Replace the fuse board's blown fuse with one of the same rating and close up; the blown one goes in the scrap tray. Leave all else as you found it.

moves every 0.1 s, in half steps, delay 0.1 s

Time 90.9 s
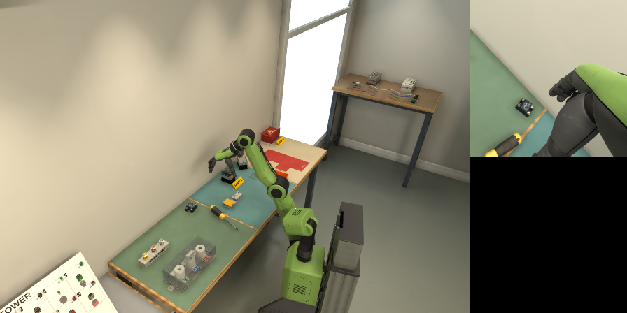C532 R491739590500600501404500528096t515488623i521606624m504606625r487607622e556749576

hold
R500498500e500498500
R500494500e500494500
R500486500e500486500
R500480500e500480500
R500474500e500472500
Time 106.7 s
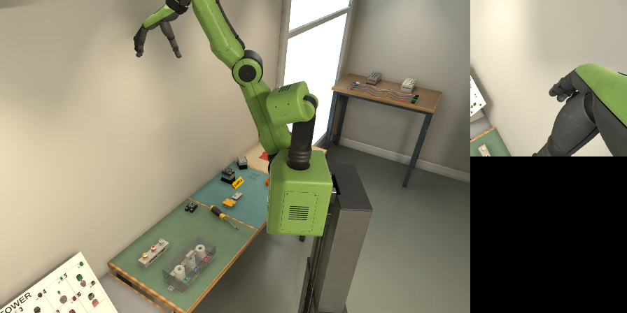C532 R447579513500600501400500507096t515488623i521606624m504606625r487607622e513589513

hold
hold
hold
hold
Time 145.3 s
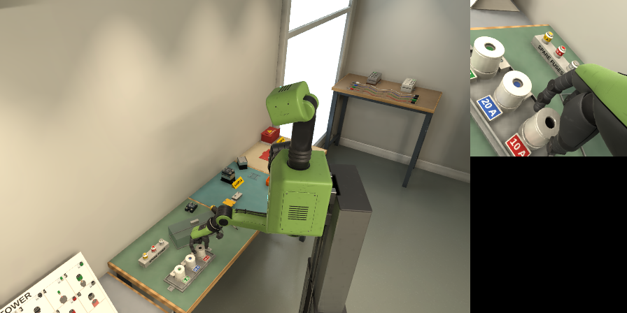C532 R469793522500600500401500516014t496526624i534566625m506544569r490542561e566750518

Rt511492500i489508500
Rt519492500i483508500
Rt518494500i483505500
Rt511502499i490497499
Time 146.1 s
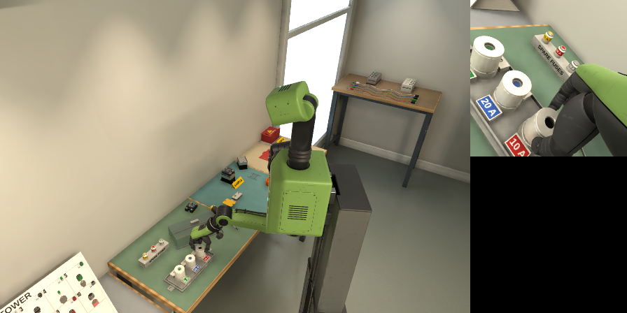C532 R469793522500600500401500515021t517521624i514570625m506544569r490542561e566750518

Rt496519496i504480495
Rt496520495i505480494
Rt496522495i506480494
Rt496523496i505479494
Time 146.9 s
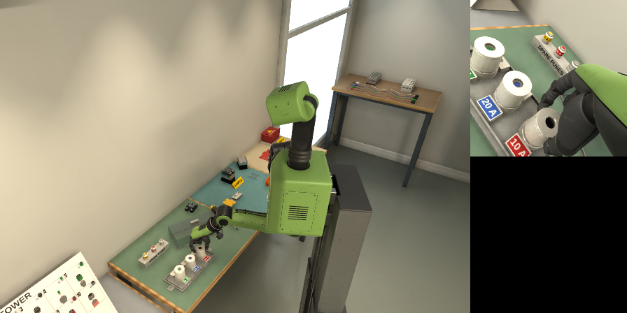C532 R469793522500600500401500516014t500526624i529566625m506544569r490542561e566750518

Rt496500500i505500500
Rt495498500i505501500
Rt500497500i501503500
Rt508493500i493507500
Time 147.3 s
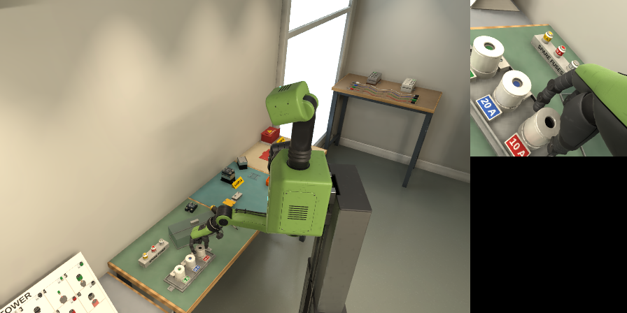C532 R469793522500600500401500516015t495525624i535566625m506544569r490542561e566750518

Rt516492500i484508500
Rt519493500i481506500
Rt514498499i487501499
Rt507508498i495491498
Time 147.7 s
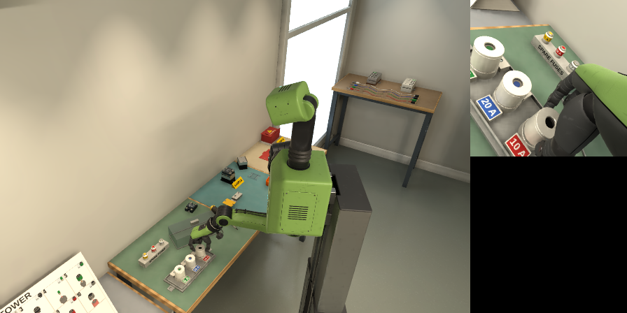C532 R469793522500600500401500516027t513517625i517574626m506544569r490542561e566750518

Rt502518497i501482497
Rt501521496i503479496
Rt496519496i503480495
Ri504480494
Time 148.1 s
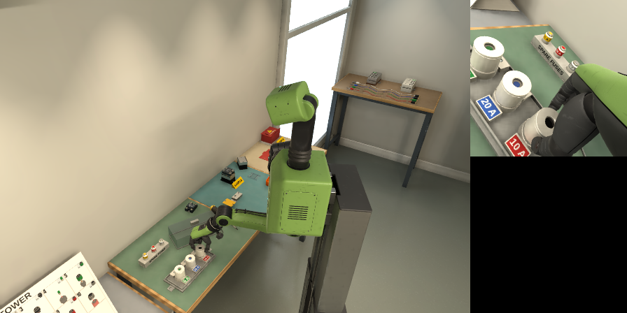C532 R469793522500600500401500516021t517521624i514570625m507543569r490542561e566750518

R500500500t495520495i505480494
Rt495521496i505480494
Rt496523496i505479494
Rt498524496i504479494
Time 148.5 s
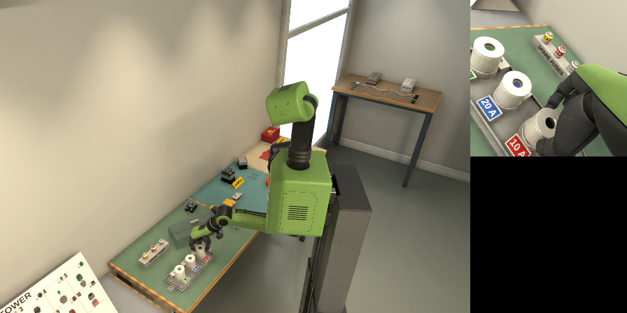C532 R469793522500600500401500516020t510521624i520569625m506544569r490542561e566750518

Rt499525496i502478494
Rt502524497i499478494
Rt504523497
Rt496501500i503499500
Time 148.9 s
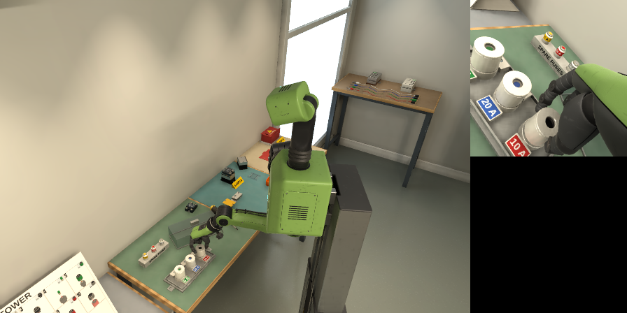C532 R469793522500600500401500516012t499527624i532564625m506544569r490542561e566750518

Rt496497500i504503500
Rt497496500i502504500
Rt504494500i496506500
Rt513491500i487508500
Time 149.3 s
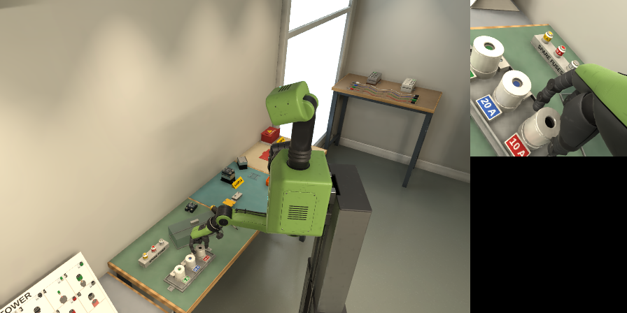C532 R469793522500600500401500516016t495525624i535567625m506544569r490542561e566750518

Rt519492500i481507500
Rt517496500i485503500
Rt510504499i493495499
Rt504514498i499486498
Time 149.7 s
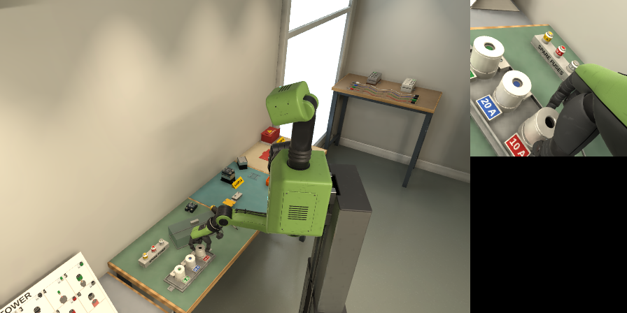C532 R469793522500600500401500516027t516517624i515574626m506544569r490542561e566750518

Rt501521496i502480496
Rt496520496i503480495
hold
Rt496520495i504480494
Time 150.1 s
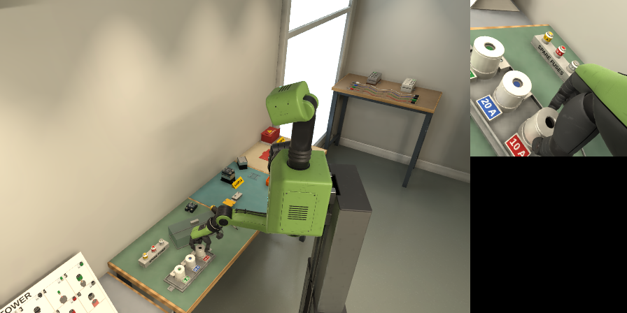C532 R469793522500600500401500515022t515521624i515571625m506544569r490542561e566750518

Rt496521495i505479493
Rt496522495i505479493
Rt497524496i504478494
Rt498525496i502478494
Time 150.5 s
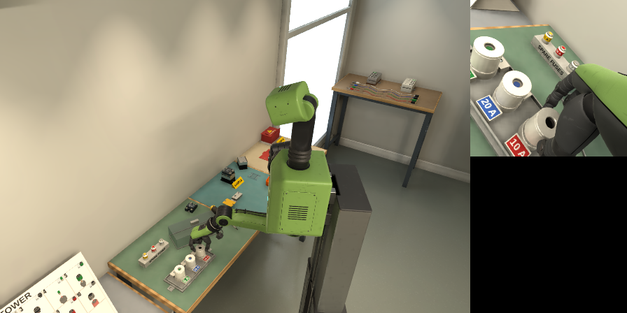C532 R469793522500600500401500516020t508521624i523569625m506544569r490542561e566750518

Rt500525497i499478494
Rt503524497i496478494
Rt496502500i503497500
Rt496499500i504500500
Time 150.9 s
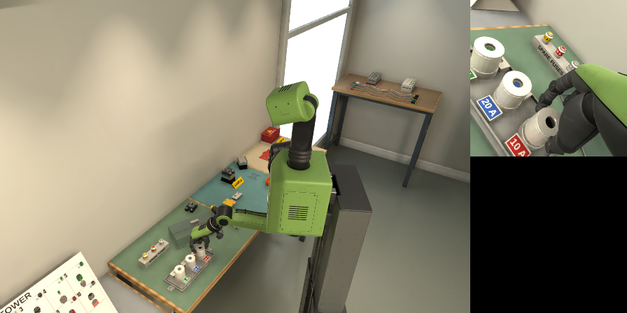C532 R469793522500600500401500516012t499527624i531565626m506544569r490542561e566750518

Rt496498500i504502499
Rt501496500i499505499
Rt509492500i491508500
Rt517491500i483508500
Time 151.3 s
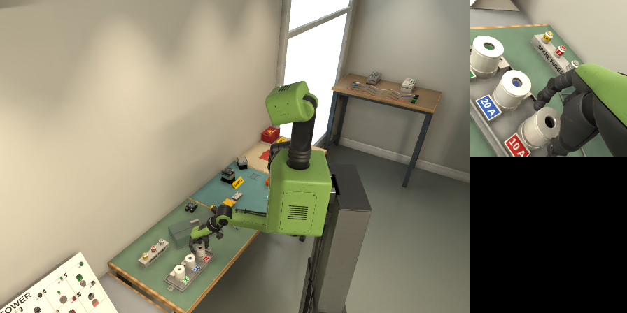C532 R469793522500600500401500516017t496524624i533568625m506544569r490542561e566750518

Rt519494500i482505500
Rt513501500i489499500
Rt506511498i497489498
Rt502519496i502481496
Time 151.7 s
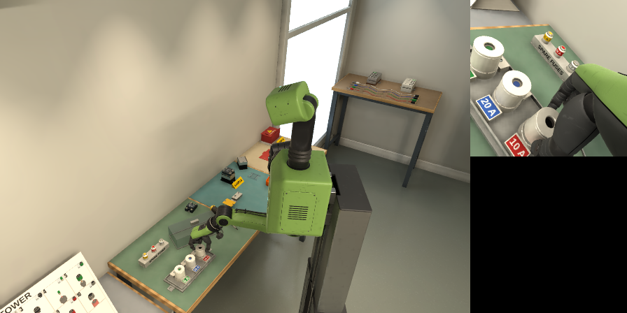C532 R469793522500600500401500516025t517518625i515573625m506544569r490542561e566750518

Rt501521495i503480495
Rt496519496
Ri504481495
Rt495520496i504480495
Rt496521495i505480494
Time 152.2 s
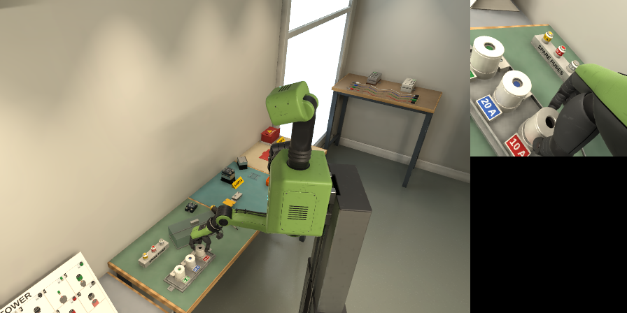C532 R469793522500600500401500516021t514521624i516570625m506544569r490542561e566750518

Rt496523496i504479494
Rt498524496i504478494
Rt499525496i501478494
Ri499478494
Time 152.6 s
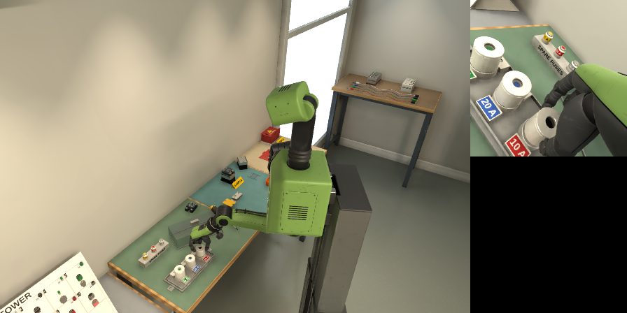C532 R469793522500600500401500516018t505523624i525568625m506544569r490542561e566750518

Rt504523497i495479494
Rt496500500i503500500
Rt496497501i503503500
Rt498496500i501504500
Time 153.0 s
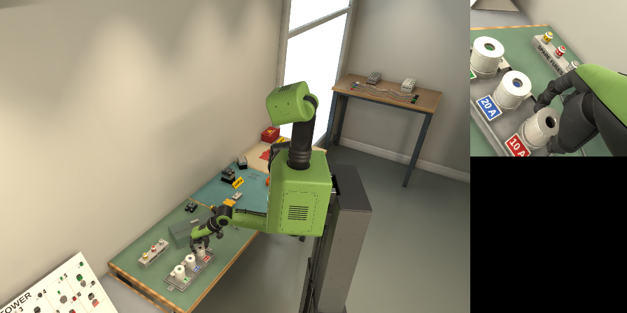C532 R469793522500600500401500516011t497528624i533564625m506544569r490542561e566750518

Rt506493500i495507500
Rt515492500i486509500
Rt520492500i482507500
Rt516497500i486502500
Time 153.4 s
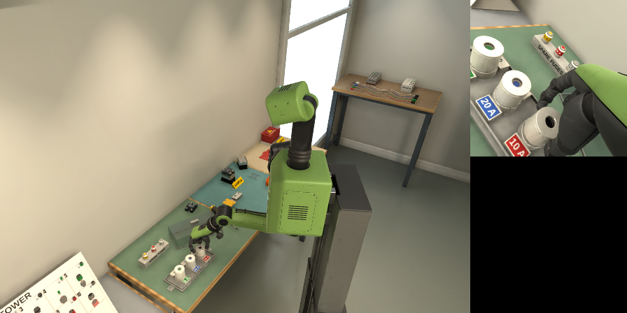C532 R469793522500600500401500516022t502520625i528572625m506544569r490542561e566750518

Rt508506499i494493499
Rt502516497i500483497
Rt501521495i503479495
Rt496519496
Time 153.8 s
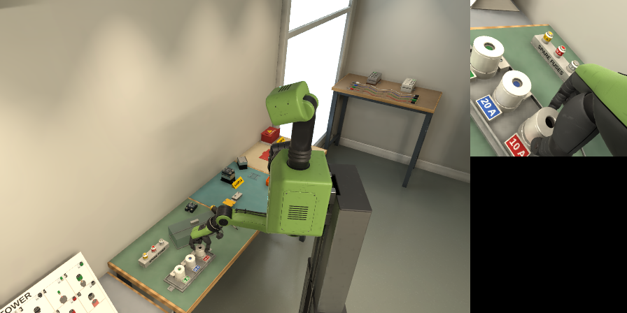C532 R469793522500600500401500516022t517520624i515571625m506544569r490542561e566750518

Rt495519496i503481495
Rt495520495i504480494
Rt496521495i505480494
Rt496522496i505479494
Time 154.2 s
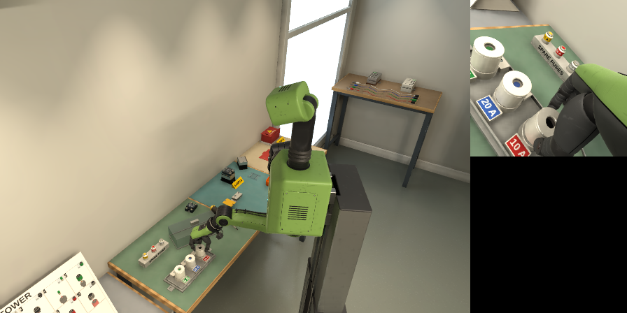C532 R469793522500600500401500516021t513521624i516570625m506544569r490542561e566750518

Rt497523496i503479494
Rt499524496i501479494
Rt501524497i500478494
Rt503524497
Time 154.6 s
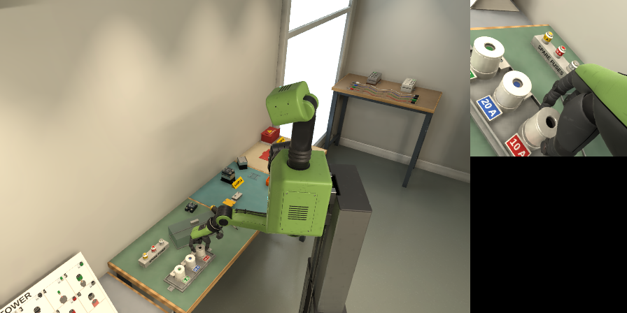C532 R469793522500600500401500516017t504524624i526567625m506544569r490542561e566750518

Rt496502500i504498500
Rt496498500i503502500
Rt496497500i502503500
Rt502494500i497506500
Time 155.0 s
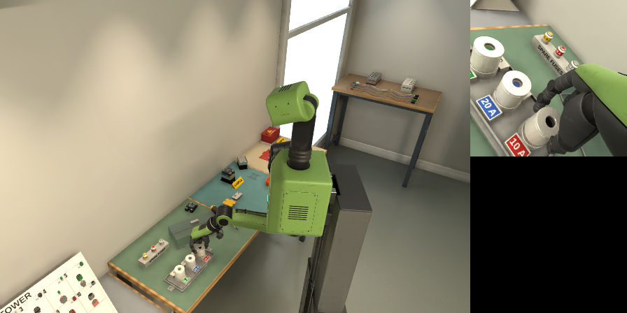C532 R469793522500600500401500516013t497527624i534564625m506544569r490542561e566750518

Rt511492500i489509500
Rt519492500i483508500
Rt519494500i484505500
Rt511502499i490497499
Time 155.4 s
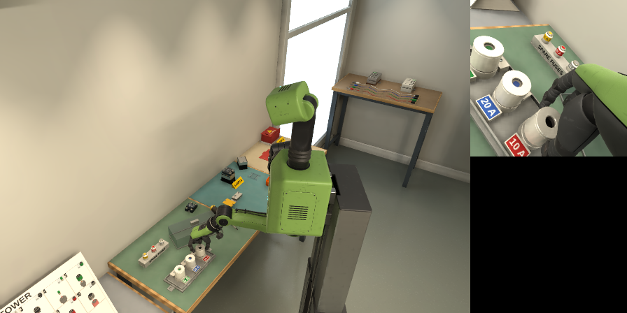C532 R469793522500600500401500516025t506519625i524574625m506544569r490542561e566750518

Rt504512498i497487498
Rt501520496i502480496
Rt496520496i503480496
hold
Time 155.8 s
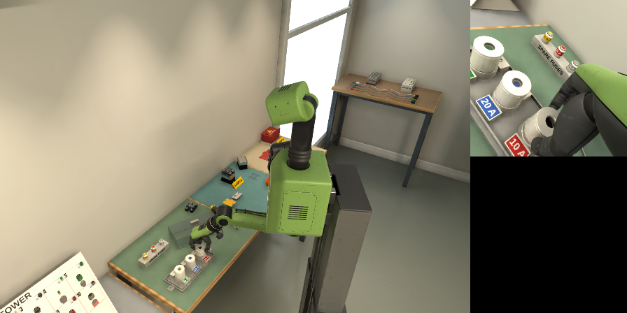C532 R469793522500600500401500516022t517520624i514571625m506544569r490542561e566750518

Rt495520496i504480495
Rt496521495i505480494
Rt496522495i505479493
Rt497523496i505479494
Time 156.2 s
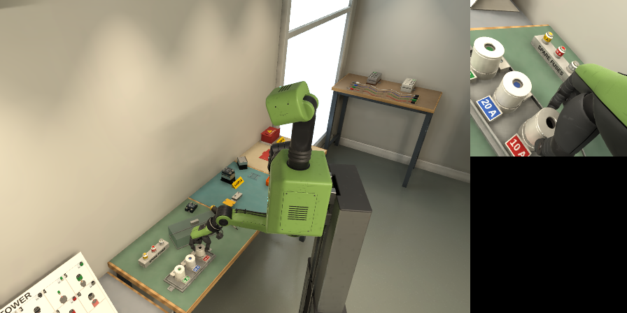C532 R469793522500600500401500516021t512521624i517570625m506544569r490542561e566750518

Rt498524496i503479494
Rt500525497i501479494
Rt503524497i498479494
Rt508518498i497482495
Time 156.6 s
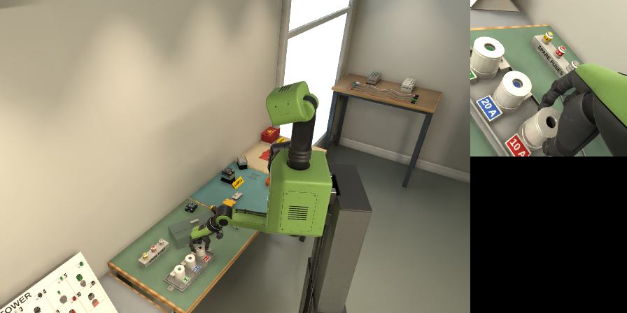C532 R469793522500600500401500516015t501525624i528566625m506544569r490542561e566750518

Rt505511500i498489498
Rt498501500i501499499
Rt495497500i503503500
Rt499495500i499506500
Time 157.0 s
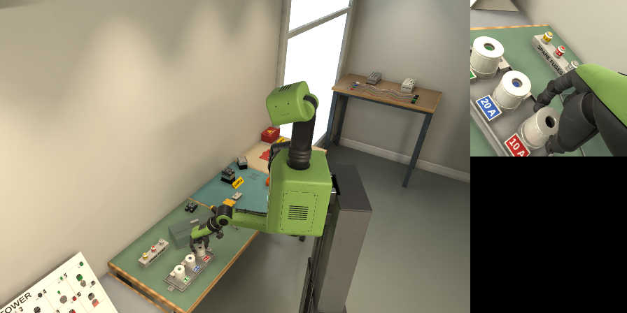C532 R469793522500600500401500516012t498527625i534564625m506544569r490542561e566750518

Rt507492500i492508500
Rt515491500i485508500
Rt517493500i484506500
Rt498501500i501500500
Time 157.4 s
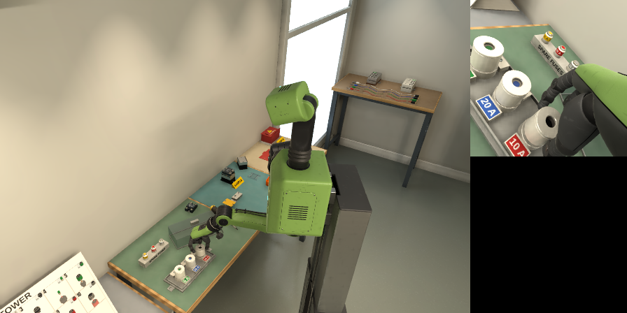C532 R469793522500600500401500516024t504520625i526572625m506544569r490542561e566750518

Rt502501500i497501500m500500504r500499503
Rt504500499i496502500m500500505r500499505
Ri493502500r500499504
Rt504507500i496497500
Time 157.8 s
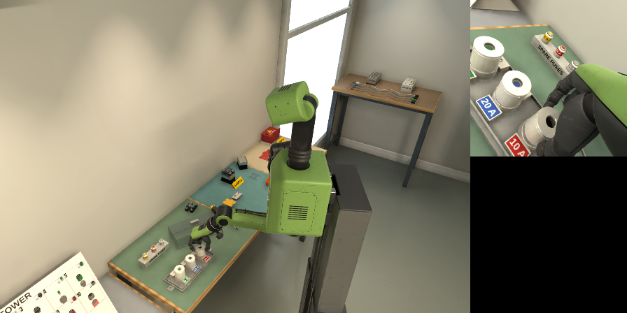C532 R469793522500600500401500516026t511518625i519575625m506543573r490541564e566750518

Rt501505500
Rt501501500i500495500
Rt501499500i500495500
Rt501506499
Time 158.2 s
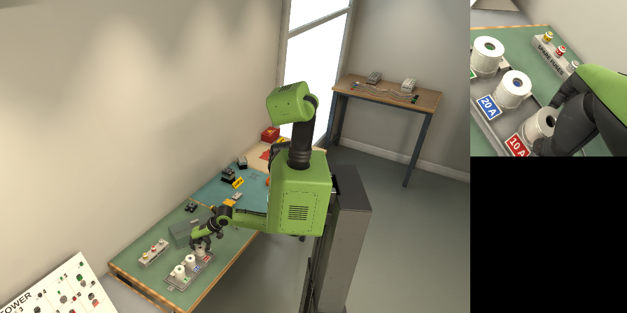C532 R469793522500600500401500516024t514520625i515573626m506544574r490540566e566750518

Rt501514498i501490498m500500497r500500498
Ri501491498r500500497
Rt501511498i501492498m500500497r500500497
Rm500500497r500500497
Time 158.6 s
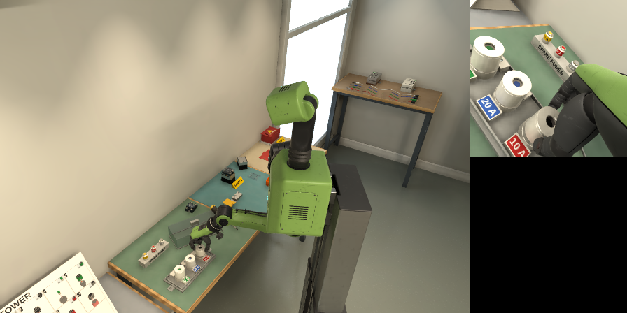C532 R469793522500600500401500515022t514521625i515572626m507544571r490541563e566750518

Rm500500497r500500497
Rm500500497r500500497
hold
Rm500500497r500501497
hold
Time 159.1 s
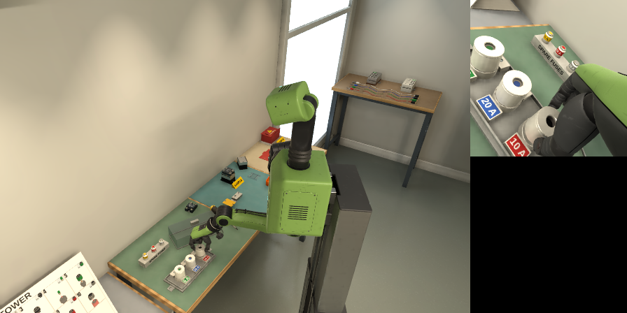C532 R469793522500600500401500515022t514521624i515572625m507544567r490541559e566750518

Rm500500497r500501498
hold
Rm500501498r500501499
hold
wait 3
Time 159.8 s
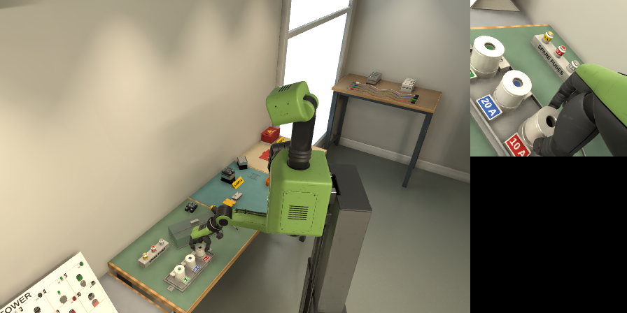C532 R469793522500600500401500515022t514521624i515572625m507545563r490543556e566750518

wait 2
Rt501513497i501488497m500500501r500500501
Rt500498500i500502500m500500502r500499502
Rt500495500i500505500m500500503
Rt501496500r500499502
Ri499503500m500500502r500500502
Rt502499500m500500502r500500502
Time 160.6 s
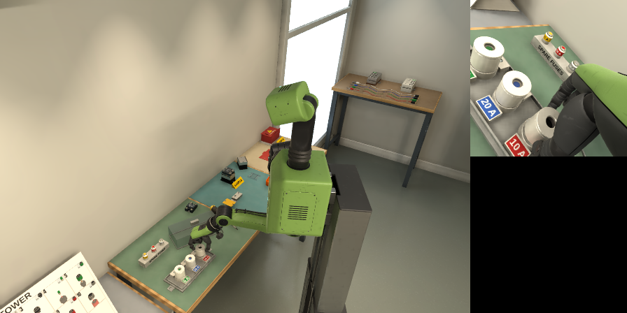C532 R469793522500600500401500516029t515517624i515576625m507545566r490541559e566750518

Rt502501500i499499500r500500502
Rt501506500i500494500m500500502
Rt501515498i502485498r500500501
Rt501521496i503480496
Rt496520496i503480496r500500501
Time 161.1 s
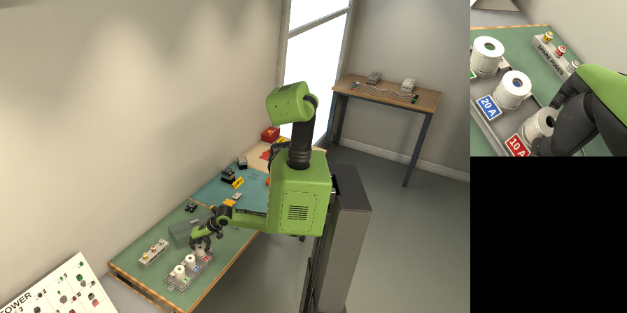C532 R469793522500600500401500516023t516520624i515571625m507544569r490541561e566750518

Ri503481495m500500501
Rt495520496i504481495
Rt496521495i505480494
Rt496523495i505480494
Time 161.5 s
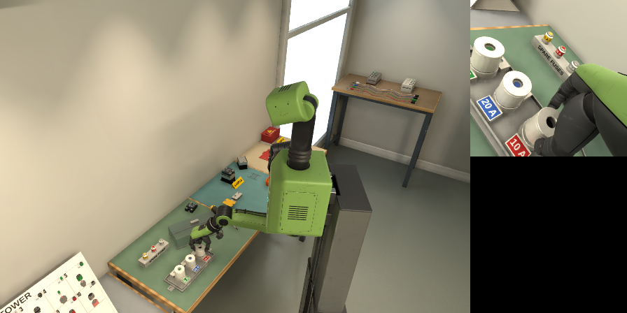C532 R469793522500600500401500516022t512521625i517570626m507544570r490541562e566750518

Rt497524496i504479494
Rt498525496i503479494
Rt500526497i500478494
hold
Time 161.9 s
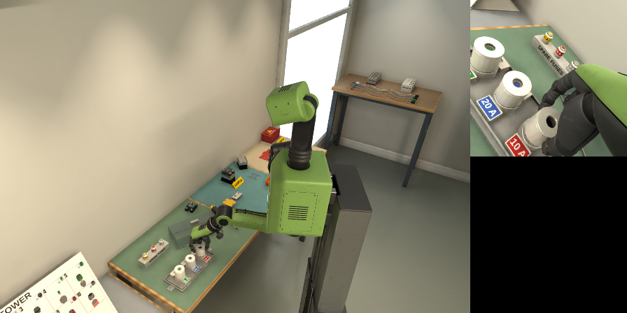C532 R469793522500600500401500516016t501525624i528567625m507544570r490541562e566750518

Rt496503500i503498500
Rt495499500i504501500
Rt495498500i504502500
Rt501496500i500505500r500500501
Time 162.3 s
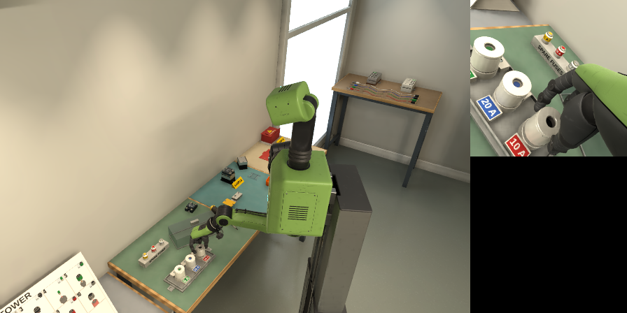C532 R469793522500600500401500516014t494526624i534566625m507544570r490541562e566750518

Rt509492500i491508500
Rt517491500i483509500
Rt519493500i482506500
Rt513500499i489499499
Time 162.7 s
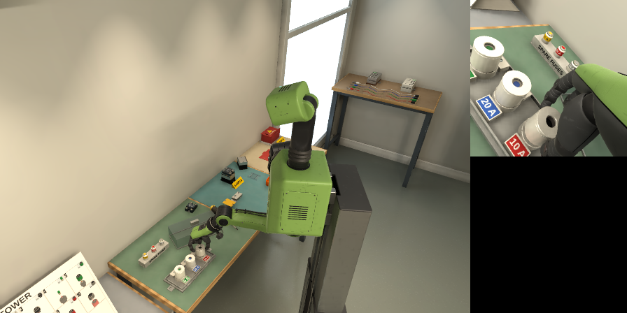C532 R469793522500600500401500516026t507519625i522575626m507544570r490541563e566750518

Rt506510498i496489498
Rt502519497i501481497
Rt501521496i502480496
Rt496519496i503481496
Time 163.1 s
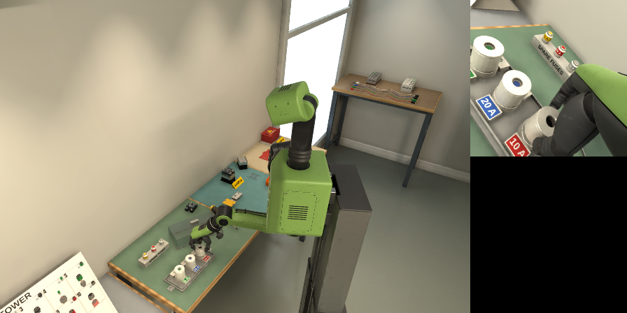C532 R469793522500600500401500516022t515521624i514571625m507544570r490541563e566750518

Rt496519496i504481495
Rt496520495i505481494
Rt496522495i505480494
Rt497523496i505480494
